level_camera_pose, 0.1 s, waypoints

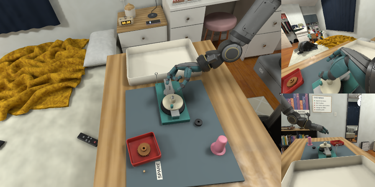R 59 471 440, -57 58 -58, -70 1 71, 26, tips 13 13 104, 13 65 105, 5 36 62. Base. Camera 634, -10 75 66, 99 14 0
R515618360443558442430501571026t500500500i500500500m500500500 B500500500

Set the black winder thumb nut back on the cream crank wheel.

R515618360442558442430501571027
